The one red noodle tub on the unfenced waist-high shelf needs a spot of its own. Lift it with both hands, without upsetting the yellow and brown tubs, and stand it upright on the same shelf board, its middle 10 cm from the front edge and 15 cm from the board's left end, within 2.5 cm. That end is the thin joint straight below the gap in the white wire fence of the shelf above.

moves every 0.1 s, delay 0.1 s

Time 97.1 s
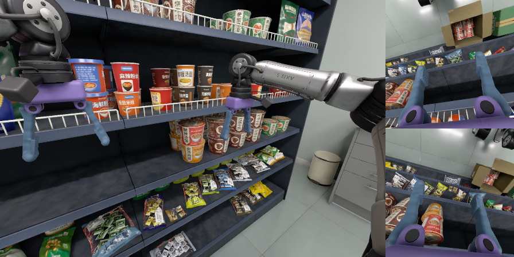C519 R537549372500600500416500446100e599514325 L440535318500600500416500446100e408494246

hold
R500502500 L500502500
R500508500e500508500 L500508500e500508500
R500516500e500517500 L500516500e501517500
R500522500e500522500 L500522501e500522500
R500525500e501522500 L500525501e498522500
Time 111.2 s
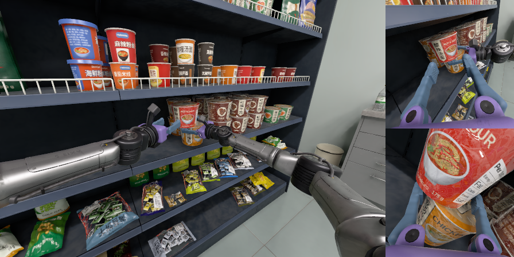C519 R495560440429497571567464565100e585566339 L479542389535500594594500465053e413536271

R500500502500503500500 L510504518
R500498501500502501500 L509503518
R499496500501500503500 L508502517
R500496500502499504500 L507502514501500500500
R501498500501500503500 L506502511
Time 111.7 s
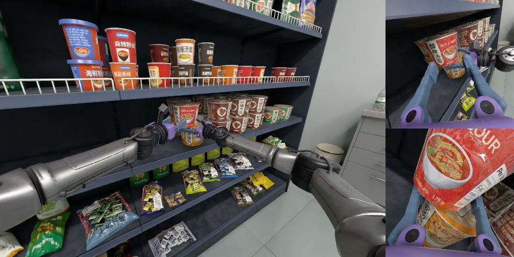C519 R494559441432493573570465562100e584564340 L484544399535499594594500465053e427542275

R501497498501500502500 L504502508
R501498496500499501500 L503500504
R501501495500497500500 L501500502
R501499494500496500500 L501500501
R500500492500496500500 L500500501
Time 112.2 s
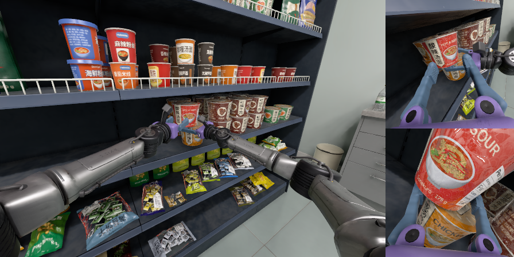C519 R495559439431491571569466563100e585569339 L486544402535498594594500465053e434545277

R501499492500496501500
R501500494500497501500
R501500496500498500500 L500500500
hold
hold
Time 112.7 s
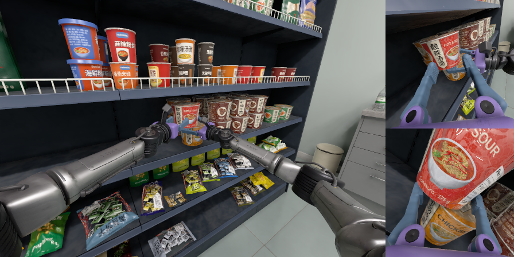C519 R496558436427491568566466567100e586572337 L486544402535498594594500465053e435545277

hold
hold
hold
R500501500
R500503500500500499500
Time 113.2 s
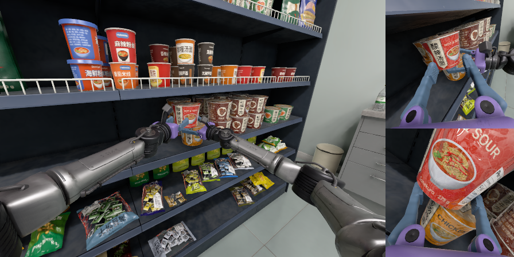C519 R496559436427491568566466567100e586572337 L486544402535498594594500465053e435545277

R500503500500500498500
R500502502501500498500
R500501504501499498500
R501501506501498498493
R501500505501499499500
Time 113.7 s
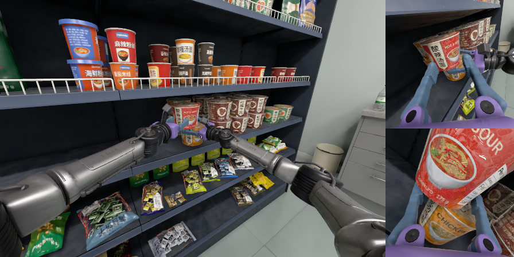C519 R496560438425493566563462567100e585573337 L486544402535498594594500465053e435545277

R501501503
R500500502
R500498501501500501500
R500497500
R501497500
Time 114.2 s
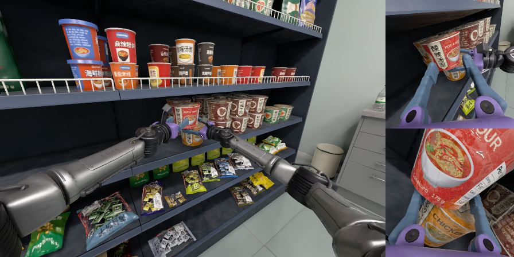C519 R496559439425492566564462567093e583574338 L486544402535498594594500465053e435545277

R501496499500500501500
hold
R500500497500498500500
R500499494500496500500
R500500491500495500500
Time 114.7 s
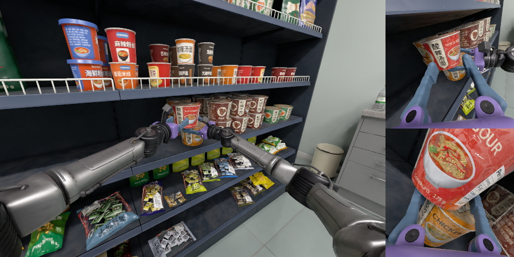C519 R496559438424491565562462568093e583575337 L486544402535498594594500465053e435545277

R500500489500494500500
R500500488500493500500
R501499487500493501500
R501499486500493501500
R501500486500492500500
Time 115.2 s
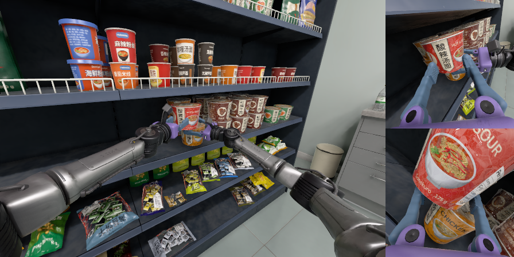C519 R496559431417491555554462575093e586577335 L486544402535498594594500465053e435545277

R500499487500492500500
R500500488500494500500
R500499491500495500500
R500500493500496500500
R500500496
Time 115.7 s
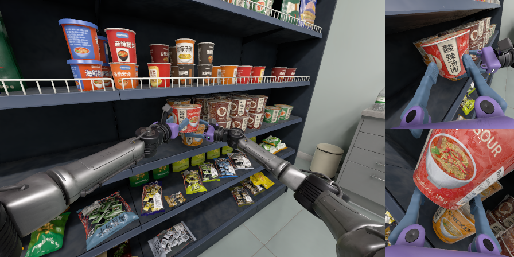C519 R497559425411491544544462581093e588579334 L486544402535498594594500465053e435545277

R500500498500499501500
hold
hold
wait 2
R499500499
R499500497
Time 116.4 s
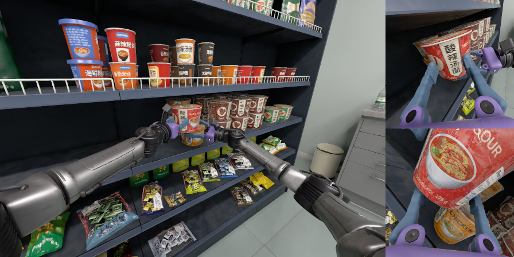C519 R497559424410491543543462582093e588579333 L486544402535498594594500465053e435545277

R500500497500500499500
R500500498
R500500498501500499500
R500502498502500498500
R500503499502500498500
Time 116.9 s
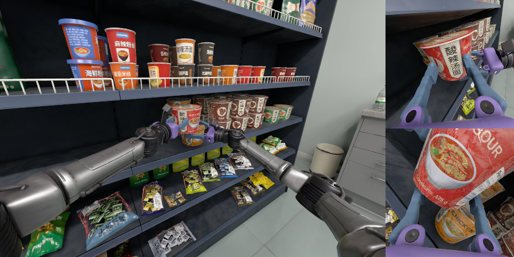C519 R496559423410492543543460581093e589579333 L486544402535498594594500465053e435545277

R499503500502500498500
R499503500503500498500
R500503500503500498500
R500504499502500497500
hold
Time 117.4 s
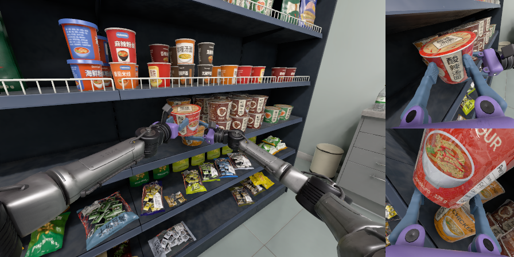C519 R496561422410494543541454579093e589579333 L486544402535498594594500465053e435545277

R500501500501500499500
hold
R500501500
hold
hold
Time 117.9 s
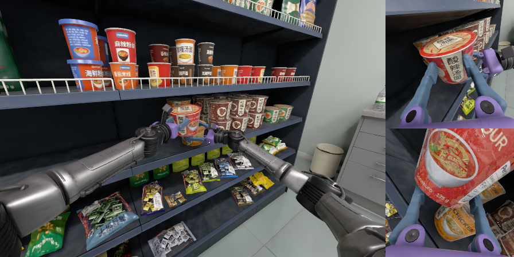C519 R496562422410494543540453578093e589579333 L486544402535498594594500465053e435545277

R507500497500500500507
R514500493
R517500492
R517499492499499500500
R516495491497497500500
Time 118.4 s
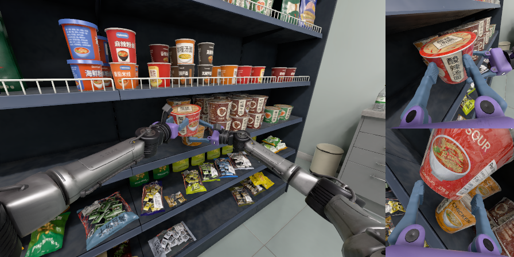C519 R503561419410495543540453579100e596579329 L486544402535498594594500465053e435545277

R515491492495495500500
R512488492493493500500
R508485494491491501500
R504482496490490501500
R500481498489489500500
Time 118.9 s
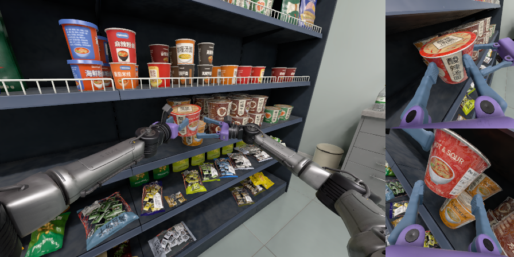C519 R509555416405499532530464588100e599574329 L486544402535498594594500465053e435545277

R497481499489489500500
R494481500489489500500
R493483501490490500500
R492486502492492500500
R491490503494494501500
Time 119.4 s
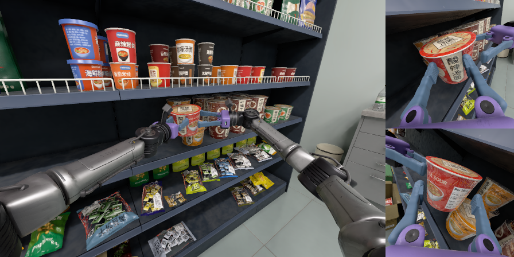C519 R506545415401503512511483598100e590567337 L486544402535498594594500465053e435545277

R491493503496496501500
R492497502
R492499501
R493500500
R494500499
